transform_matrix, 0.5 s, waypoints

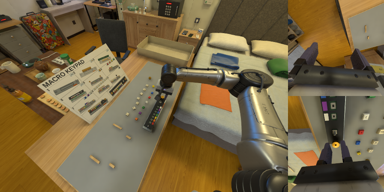R 475 -318 81, 0 0 -100, 77 64 0, 27. L 351 407 338, 0 0 -100, 0 -100 0, 94. Base. Head -30 54. Camera 223 -36 570, 51 -29 -81, -50 -87 0
right matrix: -0.643 0.766 0.000 0.475 0.766 0.643 -0.004 -0.318 -0.002 -0.003 -1.000 0.081; gripper: 0.027
left matrix: 1.000 0.001 -0.001 0.351 0.001 -1.000 0.000 0.407 -0.001 0.000 -1.000 0.338; gripper: 0.094
base: 0.000 0.000 0.000
head: -0.518 0.947

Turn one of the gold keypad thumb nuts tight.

right matrix: -0.903 0.430 0.001 0.475 0.430 0.903 0.003 -0.318 0.000 0.003 -1.000 0.066; gripper: 0.019
left matrix: 1.000 0.001 -0.001 0.351 0.001 -1.000 0.000 0.407 -0.001 0.000 -1.000 0.337
head: -0.516 0.947
